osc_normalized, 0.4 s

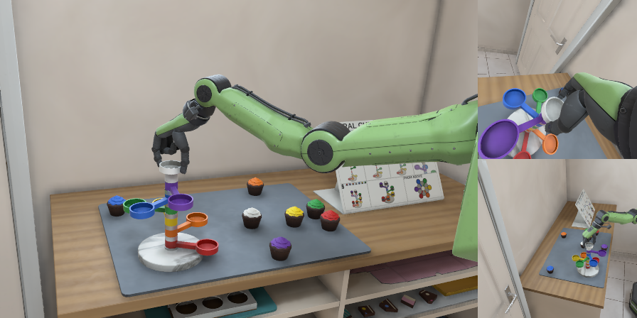R 773 -163 257, 0 0 -100, 100 -2 0, 37, tips 16 10 125, 14 79 126, 6 44 70, -10 41 62. Base. Camera 133 739 671, 42 -84 -34, -88 -47 5

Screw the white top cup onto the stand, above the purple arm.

[0.000, 0.000, 0.000, 0.000, 0.000, 0.000, 0.24, -0.121, 0.023, -0.001, 0.115, -0.020, 0.000, 0.000, 0.000, 0.000, 0.000, 0.000, 0.000, 0.000, 0.000, 0.000]
